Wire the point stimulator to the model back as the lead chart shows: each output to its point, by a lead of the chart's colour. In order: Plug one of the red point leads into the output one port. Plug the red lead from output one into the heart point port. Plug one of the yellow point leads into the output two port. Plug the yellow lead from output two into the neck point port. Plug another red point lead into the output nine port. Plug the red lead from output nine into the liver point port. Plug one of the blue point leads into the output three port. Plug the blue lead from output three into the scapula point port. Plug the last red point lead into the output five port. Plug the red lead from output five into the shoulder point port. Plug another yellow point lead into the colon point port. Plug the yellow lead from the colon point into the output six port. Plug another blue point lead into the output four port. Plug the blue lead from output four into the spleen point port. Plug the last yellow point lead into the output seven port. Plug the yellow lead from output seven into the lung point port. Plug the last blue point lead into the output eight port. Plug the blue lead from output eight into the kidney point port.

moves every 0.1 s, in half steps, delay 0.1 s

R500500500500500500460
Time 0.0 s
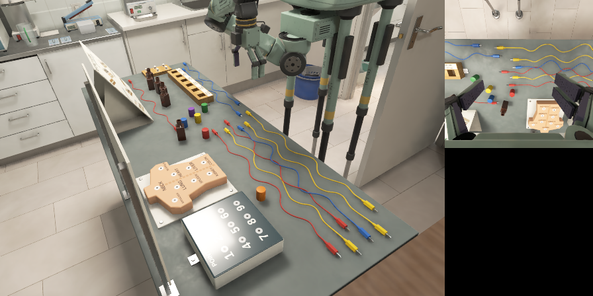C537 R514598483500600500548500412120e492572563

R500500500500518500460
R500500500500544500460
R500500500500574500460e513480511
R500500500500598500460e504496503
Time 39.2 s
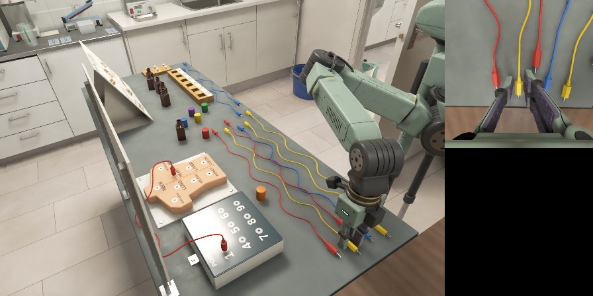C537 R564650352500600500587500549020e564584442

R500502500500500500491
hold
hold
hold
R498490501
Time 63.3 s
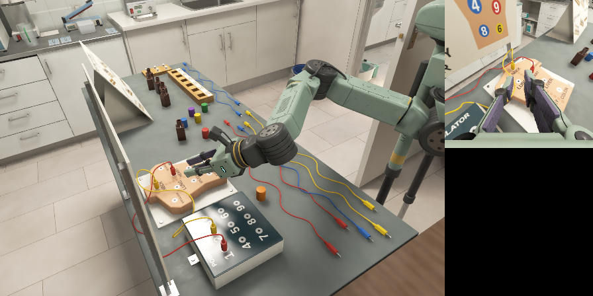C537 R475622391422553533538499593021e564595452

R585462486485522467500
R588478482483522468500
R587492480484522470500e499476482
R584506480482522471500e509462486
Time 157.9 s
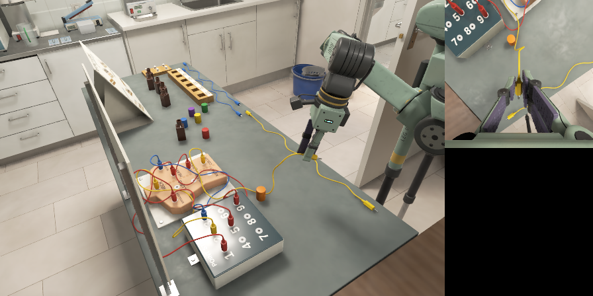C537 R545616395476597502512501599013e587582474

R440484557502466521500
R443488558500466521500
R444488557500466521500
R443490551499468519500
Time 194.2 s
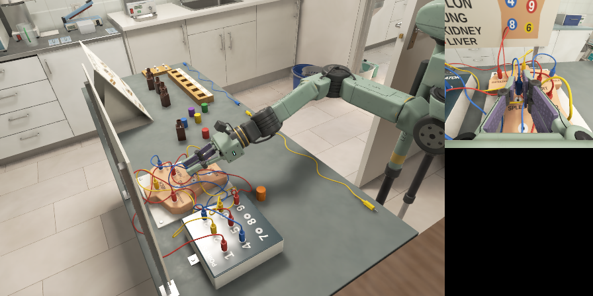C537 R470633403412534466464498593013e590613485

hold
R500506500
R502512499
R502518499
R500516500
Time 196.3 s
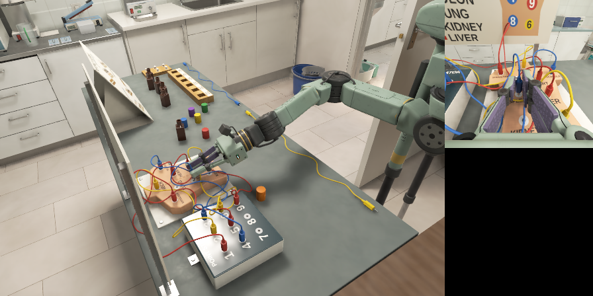C537 R472636404411530466463498593013e592619486

R500530500e503518501
R500536500e500502500
R500540500
R497538499503502489500
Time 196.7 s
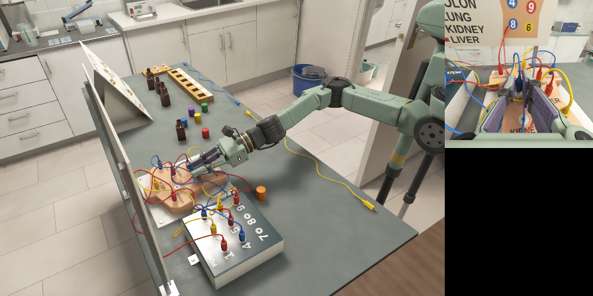C537 R473636404410526465463498593013e593625487

R496536497505502484500
R497530499503500489500
R500524500500500496500
R500522500
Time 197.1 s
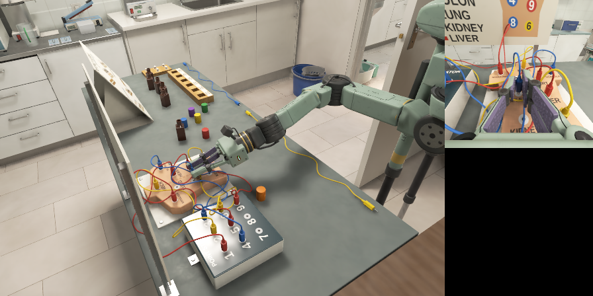C537 R473636404410527466463497593012e593623487

R500522500500500496500
hold
hold
hold
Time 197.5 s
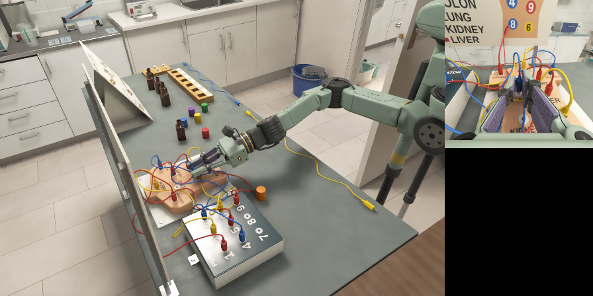C537 R473636404410526465463498593012e593625487

R499508498
R499494498
R499480498e495464503
R499470498e496468502
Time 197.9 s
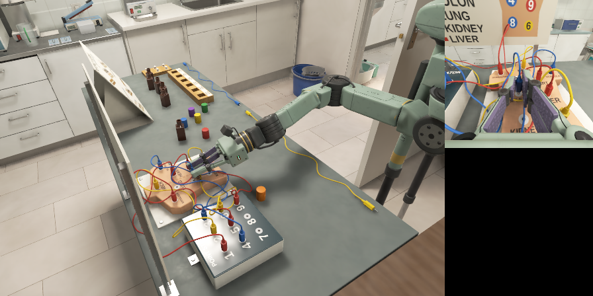C537 R472636404411529465463498593012e593623487

R497480499e496478500
R496498500e497496499
R497504499
R497504499
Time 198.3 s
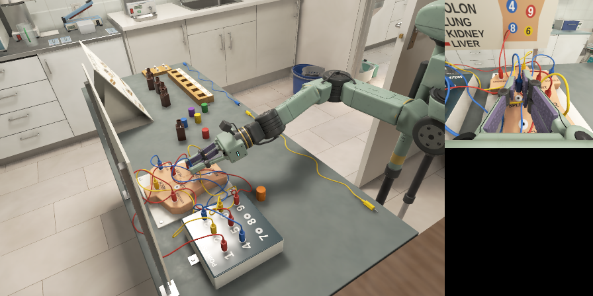C537 R472633404411529465463498593012e592618487

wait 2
R500502500
hold
R500502500
R500510500501500502500
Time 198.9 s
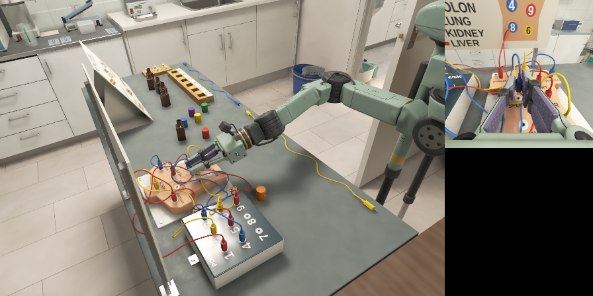C537 R472633403411529465463498593012e592619487

R503520501503500501500
R503522501
R501518502
R500514500
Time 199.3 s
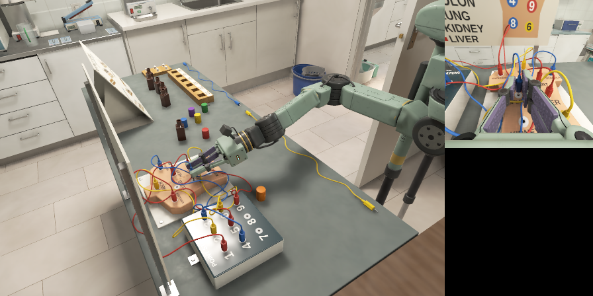C537 R472636404411529466463497593012e592622487

R500514500e499506498
Re499500498
hold
hold
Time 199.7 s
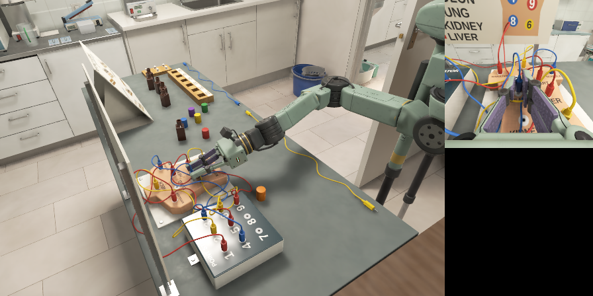C537 R472637404410528466464497593012e593624487

hold
R502510499
R502510499
R500516500501500497500
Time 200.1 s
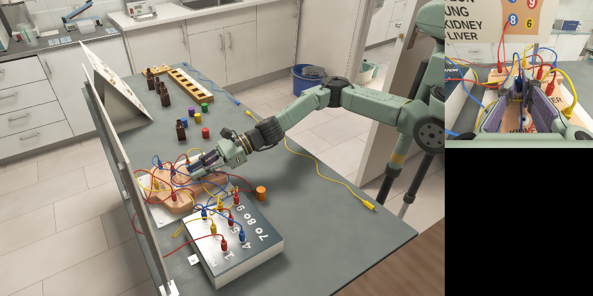C537 R472638404410528466464497593012e593624486

R500522500
R500528500502500495500
R500530500
R499530498503502489500
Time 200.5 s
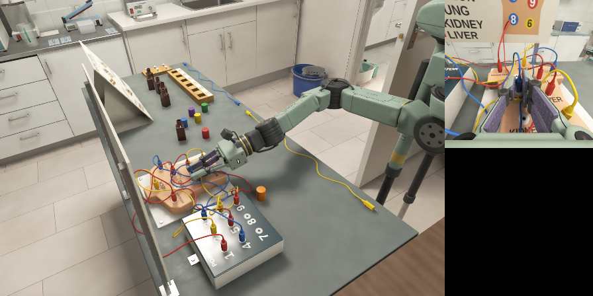C537 R472638404410527466463496593012e593626486

R497526499504502486500e493462499
R500520500501500490500
R501516502498500496500
R501514502496500497500
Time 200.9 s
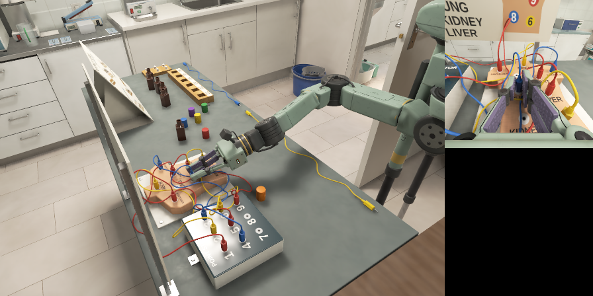C537 R472639403411529466463495593012e592622486

hold
R500512500498502496500
hold
hold
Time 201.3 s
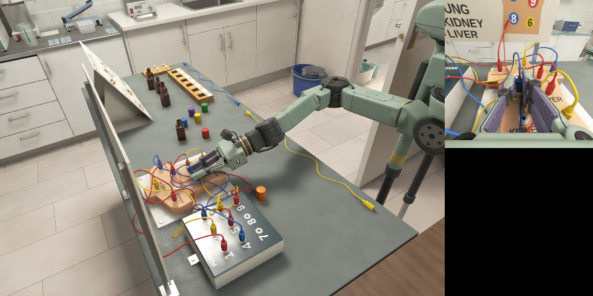C537 R472639404410528466463496593012e593625486

R500512500500500496510
R500512500500500496506
hold
hold
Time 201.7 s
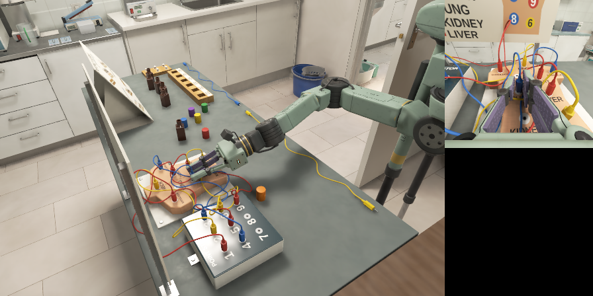C537 R472638403410528466463496593018e592625486

hold
R499504503
R499496503
R499496503
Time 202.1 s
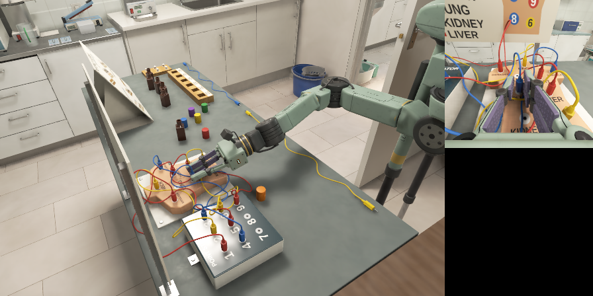C537 R472638403410528466463496593018e592624486

hold
hold
R500500500
R500500500500500500489
hold
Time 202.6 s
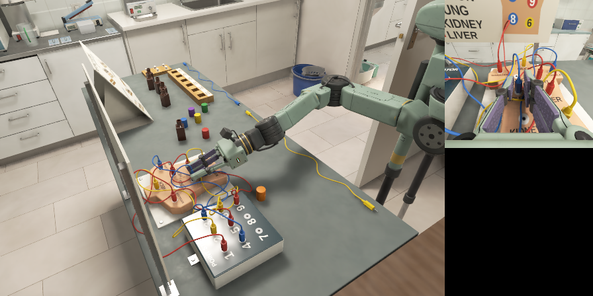C537 R472638404411529466464497593019e592623487

hold
hold
hold
hold
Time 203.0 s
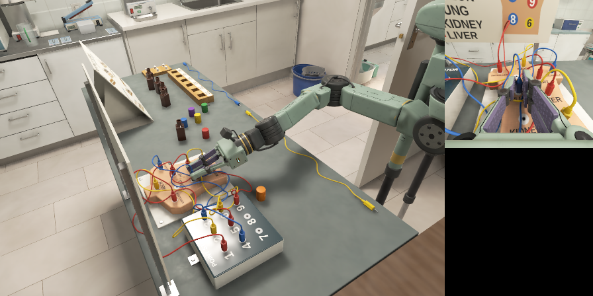C537 R472638404410529466464497593013e592623487

hold
R500502500
R500506500
R500510500
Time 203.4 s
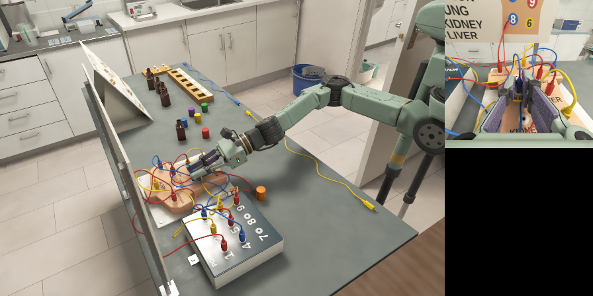C537 R472638404410529466464497593013e592623487

R499516498501500497500
R499522498
R499524498
R497524499502500492500
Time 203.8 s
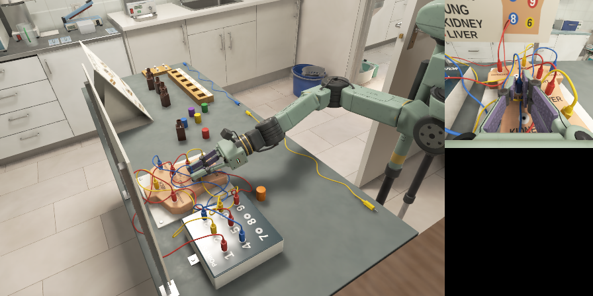C537 R472638404410528466464496593013e592624486

R497520499502500487500
R497514499500500491500
R500508500497500499500e504502503
R500506500496500502500
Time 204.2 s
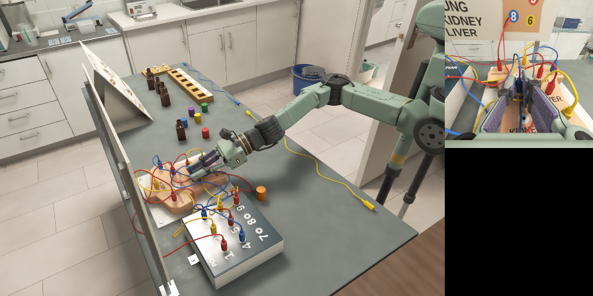C537 R472638404411530466463496593013e592622486

R500504500
hold
hold
R500500500
R500498500497500499500
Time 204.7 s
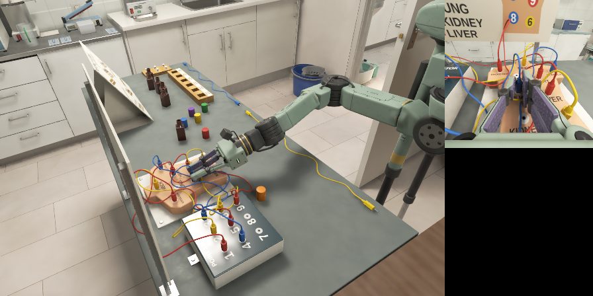C537 R472638404411529466463496593013e592623487

R500494500
R502492499
hold
hold
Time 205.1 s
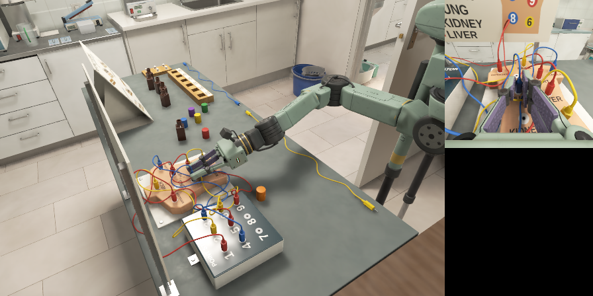C537 R472638404411529466463497593013e593622487

hold
R502496499501500502510
R502496499501500502508
hold
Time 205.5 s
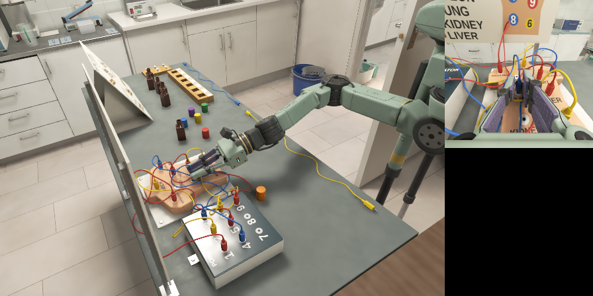C537 R472637403410529466463496593017e592622487

hold
R498496501
R495482498
R494470497
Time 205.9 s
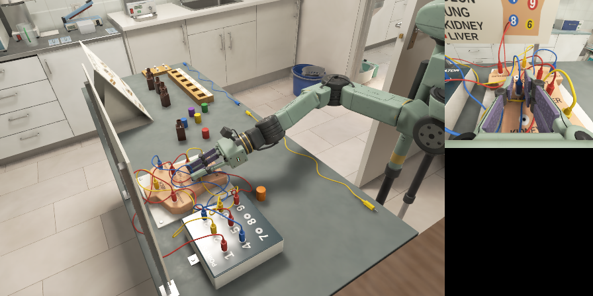C537 R472636403410529466463496593021e592622487

R495466496e495470498
R500474496e496476497
R502486492e496490497
R504502491e496504500
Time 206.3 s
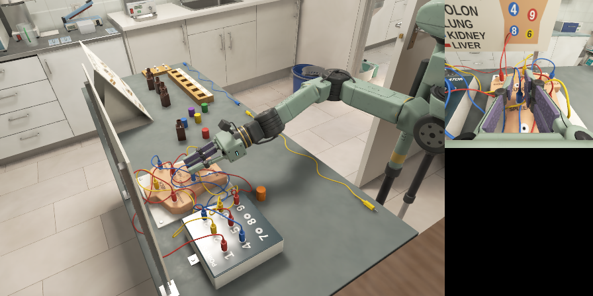C537 R471630402410529466463496593021e591617486

R502508495e497510499
R502510499e499510503
R500514500e499512503
R500516500
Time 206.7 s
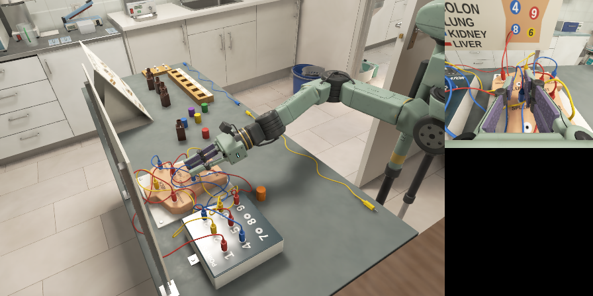C537 R472632402410529466463496593021e591618486

R500518500
R500518500
R499516498
R499512498
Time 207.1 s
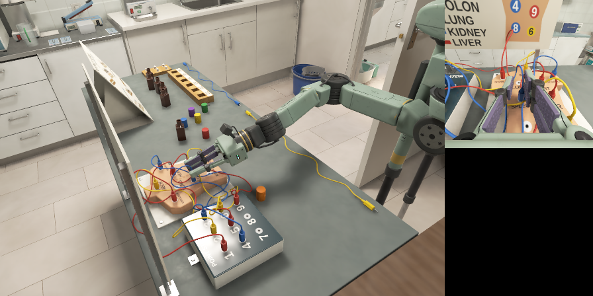C537 R472633402410528466463496593021e591621486

R499506498
R499504498498500496500
hold
hold
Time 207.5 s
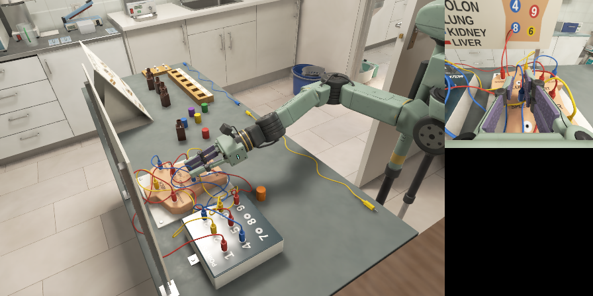C537 R472633402410528466464496593021e591620486

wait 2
R503504501
R523498508e517488511
R544488519e538480525
R563474537502496495500
